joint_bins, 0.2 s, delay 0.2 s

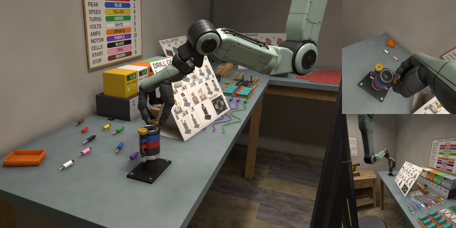R joints -42 0 108 -27 -82 44, 480 260 145, 0 0 -100, 100 -8 0, 14, tips 21 39 148, 31 74 150, 8 70 149, -13 48 76. Torso joints 819. Base. Camera 225 1009 443, 26 -91 -34, -96 -28 1

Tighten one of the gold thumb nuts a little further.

121 138 117 113 105 168 0 128 128 128 128 128 128 128 128 128 128 129 126 128 128 128 128
